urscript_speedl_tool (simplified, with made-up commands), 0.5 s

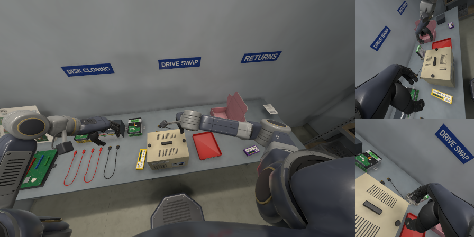R 15 554 370, 0 100 0, -17 0 98, 46, tips 15 16 125, 24 76 126, 7 78 125, -10 40 66, -21 39 59. L -287 450 244, 0 100 -1, -67 0 -74, 47, tips 15 -15 125, 24 -76 126, 6 -78 125, -10 -40 66, -21 -39 60. Base. Head -10 52. Camera 1678, 0 79 61, 100 0 0

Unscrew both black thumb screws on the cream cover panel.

right: speedl(in_tool([-0.029, -0.027, 0.166, 0.01, 0.00, 0.26]), a=5)
right: rq_move(183)
right: set_thumb([0.001, 0.021, -0.005])
right: set_index([-0.001, -0.014, -0.003])
right: set_middle([0.000, -0.013, -0.004])
right: set_ring([0.000, 0.002, -0.003])
right: set_little([-0.001, -0.001, -0.003])
left: speedl(in_tool([0.019, -0.100, 0.157, -0.01, 0.00, 1.57]), a=5)
left: rq_move(181)
left: set_thumb([0.001, -0.022, -0.005])
left: set_index([-0.001, 0.013, -0.003])
left: set_middle([0.000, 0.012, -0.004])
left: set_ring([0.000, 0.000, -0.002])
left: set_little([0.000, -0.001, -0.002])
set_base([0.000, 0.000, 0.000])
set_head([0.00, 0.00])
